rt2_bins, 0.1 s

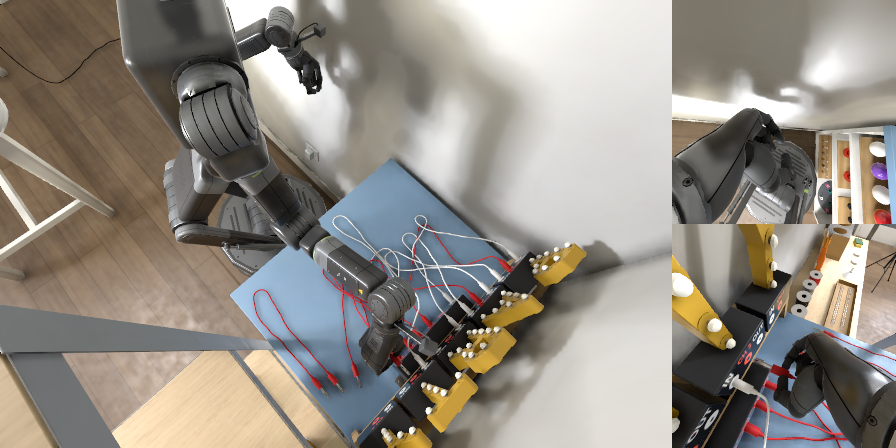R 224 -674 100, 42 -25 -87, -83 -48 -26, 2, tips 17 34 106, 19 57 109, 7 45 62, -10 43 55, -22 42 51. L 260 114 110, 3 -64 -77, -54 -66 53, 8, tips 18 -31 106, 18 -63 108, 7 -44 74, -10 -41 66, -21 -39 60. Base. Camera 77 -608 940, 13 33 -94, 95 -30 3

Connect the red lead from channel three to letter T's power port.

0 129 126 128 128 128 130 255 128 128 128 128 128 128 128 128 128 128 128 128 128 128 128 128 128 128 128 128 128 234 128 128 128 128 128 128 128 128 128 128 128 128 128 128 128 128 128 128
